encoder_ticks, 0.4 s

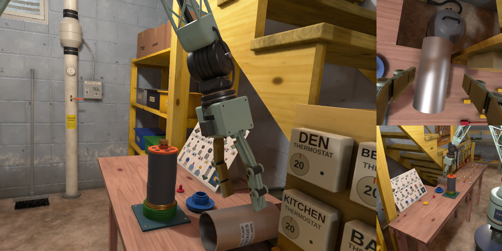R joints 88 22 126 -33 20 30, -13 -654 132, -18 -25 -95, -98 -1 19, 115. Torso joints 14. Camera -472 -287 386, 90 -41 -15, -40 -91 7
3051,2295,3487,1674,2279,2384,115,14

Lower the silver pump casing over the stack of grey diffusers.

3049,2302,3492,1643,2268,2419,115,15
